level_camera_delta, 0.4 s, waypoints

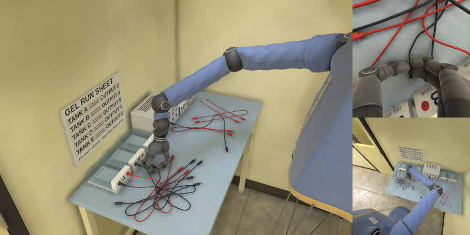R -122 1012 1052, -15 98 -10, -87 -18 -46, 2, tips 0 -15 157, 15 6 160, -15 14 160. Base. Camera 1016, -1 55 83, 100 2 0

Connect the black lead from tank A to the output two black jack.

R500486499500500500498t500506498i500497498m500495498
